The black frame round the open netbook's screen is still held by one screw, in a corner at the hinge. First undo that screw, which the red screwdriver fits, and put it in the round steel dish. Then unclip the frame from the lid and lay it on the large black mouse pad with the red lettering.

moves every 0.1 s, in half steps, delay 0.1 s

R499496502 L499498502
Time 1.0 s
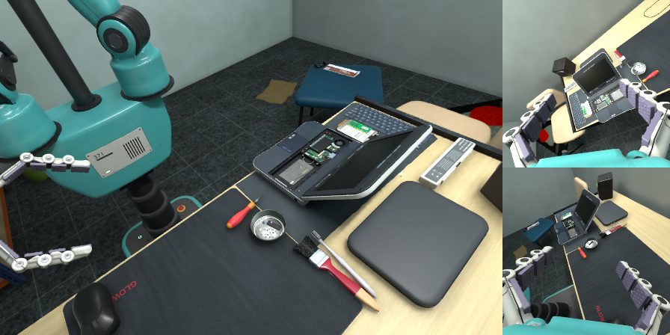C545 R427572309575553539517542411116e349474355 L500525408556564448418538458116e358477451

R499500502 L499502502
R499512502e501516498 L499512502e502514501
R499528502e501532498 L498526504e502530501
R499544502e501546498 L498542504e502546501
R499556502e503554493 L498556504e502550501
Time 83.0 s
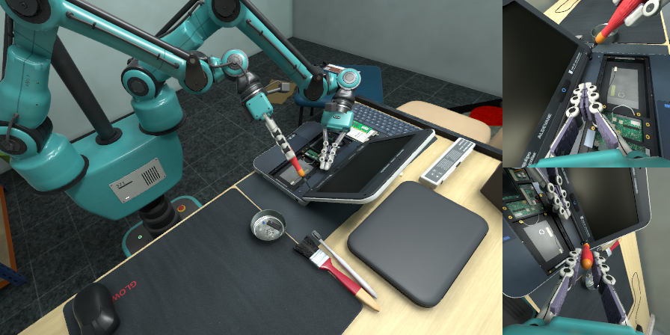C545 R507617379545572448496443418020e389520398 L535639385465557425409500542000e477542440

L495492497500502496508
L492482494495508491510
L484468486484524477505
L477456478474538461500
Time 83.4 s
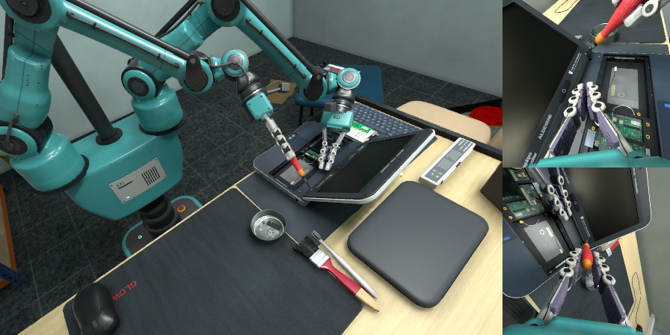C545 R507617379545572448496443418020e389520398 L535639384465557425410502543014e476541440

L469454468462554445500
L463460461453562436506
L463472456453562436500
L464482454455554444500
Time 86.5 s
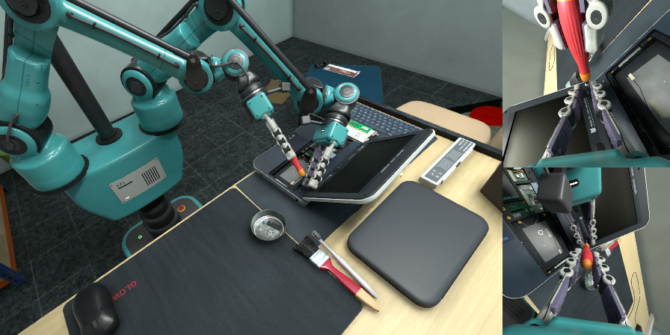C545 R508617378545572448496443418020e389520398 L521634366453548425461564566017e474540431

hold
hold
hold
hold
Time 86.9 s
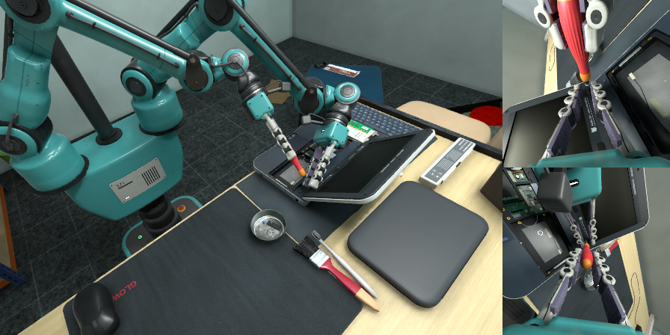C545 R508617378546572448496443418020e389520398 L522634366453548426461564566017e474540431

L496496500
hold
L495498502
L495498502500500500494
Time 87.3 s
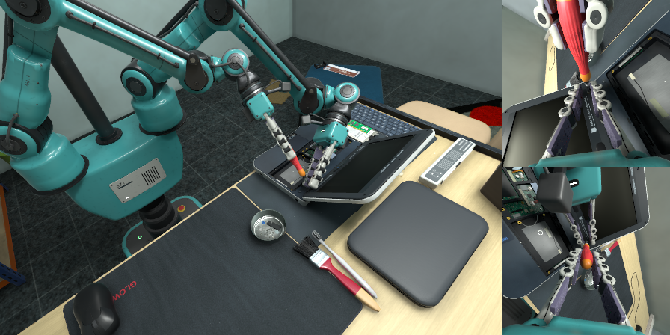C545 R508617378545572448496443418020e389520398 L522634366453548425461564566017e474540431

L496500500
hold
L498498499
L499498497
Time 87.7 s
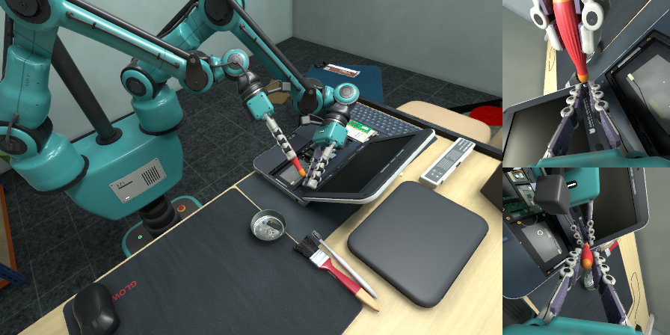C545 R508617378546572448496443418020e389520398 L521634366453548425461564566011e474540431

R497496501
hold
hold
hold
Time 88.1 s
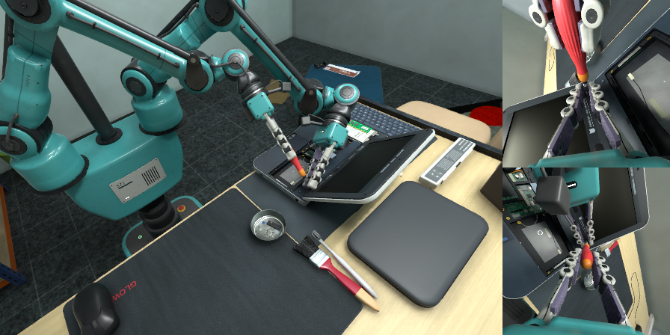C545 R508617378545572448496443418020e389520398 L521634366453548426461564566011e475541431

L498498499
hold
hold
L498498499
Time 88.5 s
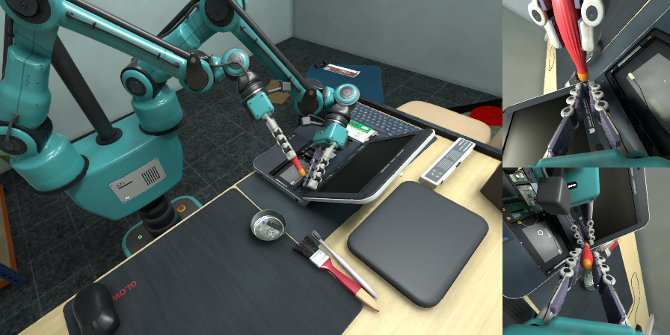C545 R508616378545572448496443418020e389520398 L521635366453548425461564566011e475541430

hold
hold
hold
hold
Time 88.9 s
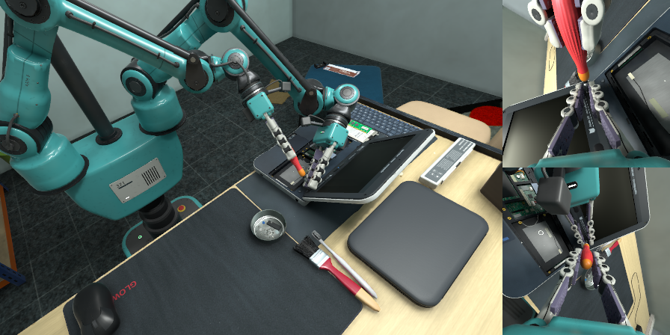C545 R508617378545573448496443418020e389520398 L522635366453547425461564566011e475541430

hold
L499498497501500498489
hold
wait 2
R497498501
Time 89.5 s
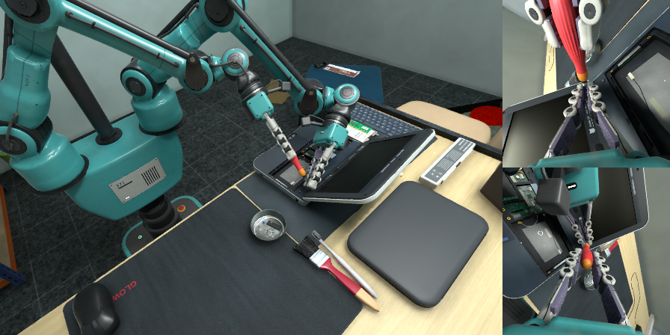C545 R508616378546572448496443418020e389519398 L521635366453548426461565566004e475541430

hold
hold
hold
R495496502
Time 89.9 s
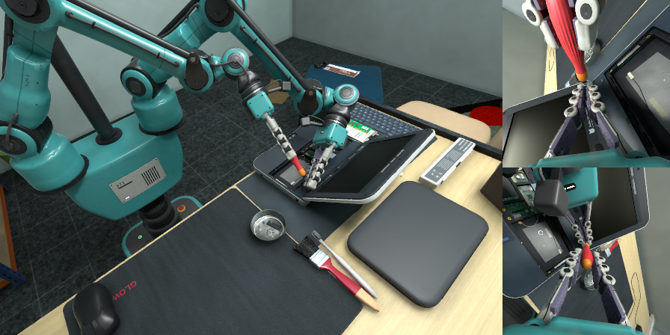C545 R508616378545573448496444418020e389520398 L521635366454548425462565565002e475541430

R494492504
R489486506
R481480509
R466474506
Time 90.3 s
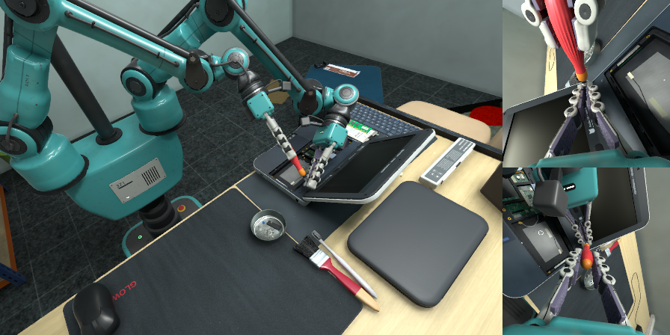C545 R508616378545573448496444417020e389519397 L521635366454548425462565565002e475541430

R454472503
R451472501
R455474501
R464476505
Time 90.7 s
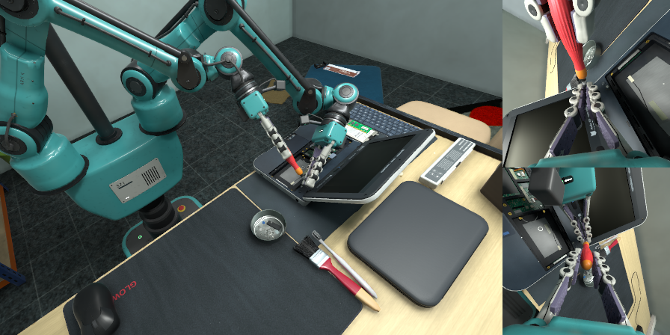C545 R504614377546573450497445417020e386516397 L520633366452546425462566565002e474540431

hold
hold
hold
hold
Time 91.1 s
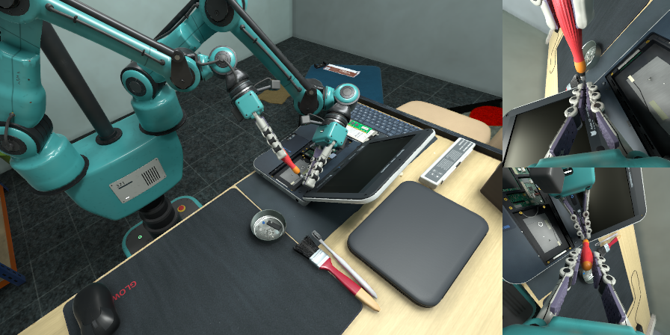C545 R501614377546573450497445417020e383515396 L520633366452546426462565566002e475541430

hold
hold
hold
R485484508 L506506496
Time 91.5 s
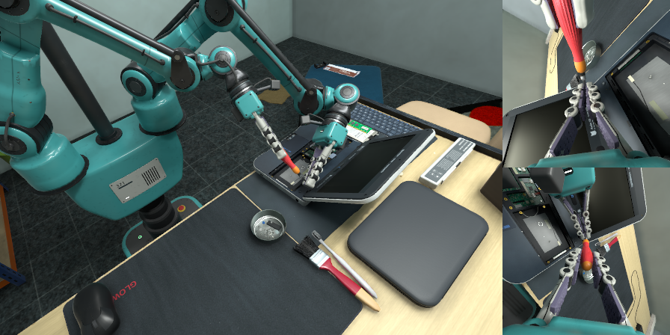C545 R501614377546573450497445417020e383515396 L520634366452546426462565566001e475541431

R491488505498502499500 L503502499503498499500
R496494503498500499500 L500498500500500500510
L497496501
R496494503498500499500
hold
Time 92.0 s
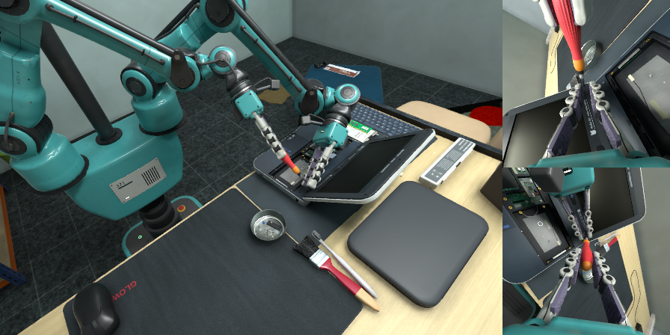C545 R501613377546573449497444417020e383515396 L521634366451546426462565565016e475541431

hold
R498498499
hold
hold
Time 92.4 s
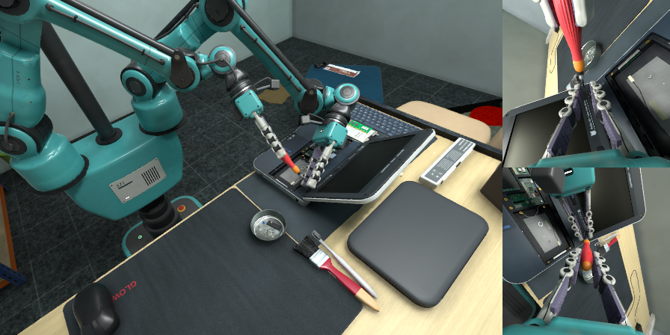C545 R501614377546573449497444417020e383515396 L520634366452546426461565566016e475541431

R496496500
R489492495504502495500
R480488491511506492500
R463480480519512482500
R449476472530520474500 L497496501
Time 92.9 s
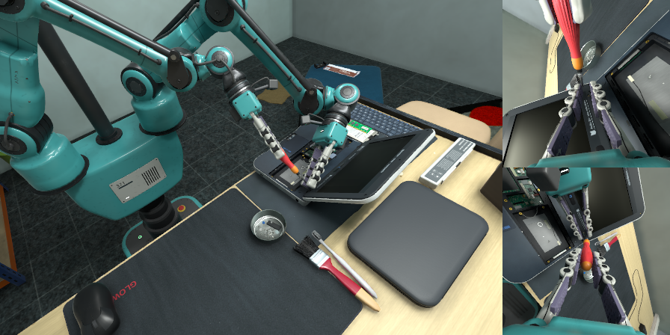C545 R500613376547573451494447415020e382514396 L521634366452546426461565566016e475541431

R445478472543534465500 L500494504
R448484478557546458500 L502490510
R459494488570560453500 L505486518504502497500
R467500496583570450500 L506484525508502493500
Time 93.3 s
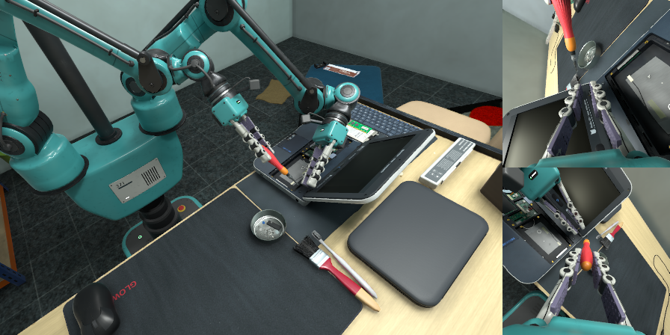C545 R492610372554574460468474409020e372508392 L521633367452546426462565566016e475541431

R474502499591576452500 L502482529514504484500
R477502498594578454500 L495482531521506479500
R478500494596580459500 L485484528528508473500
R481496493600580465500 L478486527534510470500
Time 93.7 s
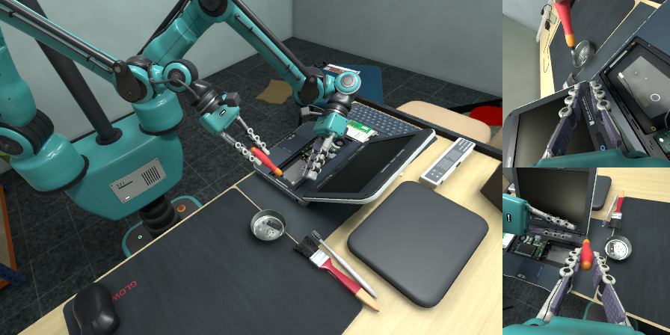C545 R488611371561575474432531433020e366505389 L521631371454556431469562572016e471536432

R482494492602580470500 L475488526536512466500
R484494488603580473500 L473490525538514467500
R483494483605578478500 L474492523538514467500
R485494480605578483500 L476492524539514468500
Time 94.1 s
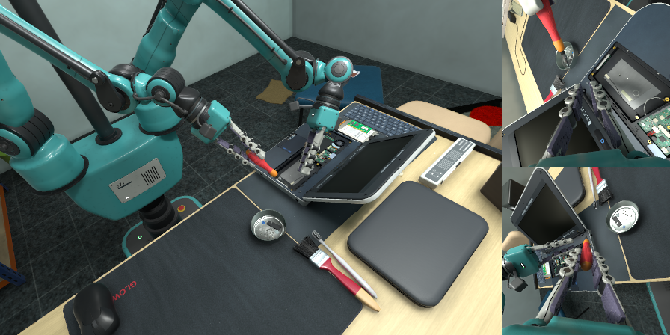C545 R485611370566575489425566498020e362504386 L518629376462577448485551585016e461525431

R485494475606576490500 L476492524539516468500
R484496473606576494500 L474490523539516469500
R484500468608576500500 L474492523539516469500
R483502466608574504500 L474494523539516472500
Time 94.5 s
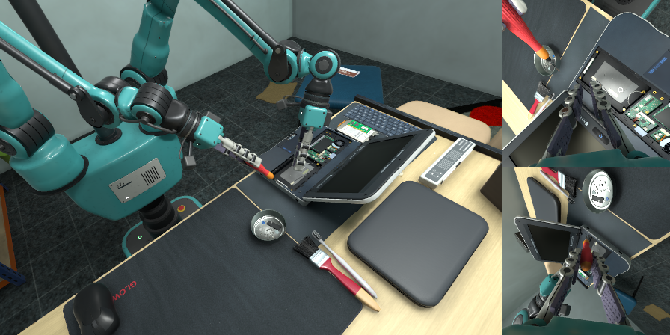C545 R483611366569572504444550566020e360504383 L514629380474592469500532595016e450516430

R484506464610574509500 L474496523539516474500
R485510462610572514500 L476500522538516476500
R483514461611570518500 L481512518532512479500
R483520461611568523500 L485526513524510482500
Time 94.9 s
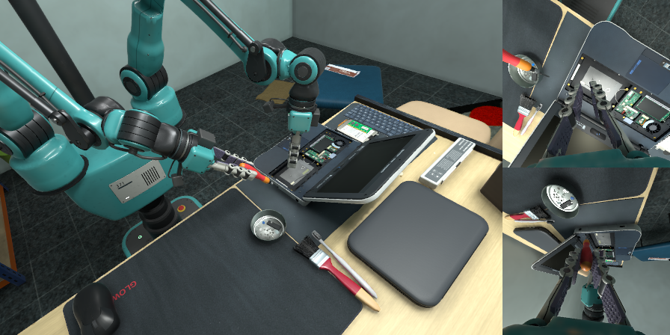C545 R481613360571568519480493598020e363505378 L510629383487599492513510599016e442511428

R482524463611566527500 L489538508516506490500
R481528465610564534500 L493544506
R479532468610560538500 L495538502
R479536470610558543500 L496526500
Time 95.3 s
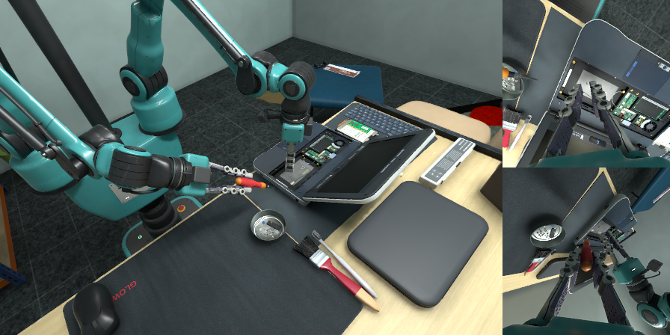C545 R478617353571561534520435574020e369509369 L509636385493600501516500599016e441512425

R477538474610556547500 L496512500
R475540477610554553500 L497504501
R475540482608552557500
R475542486608548561500
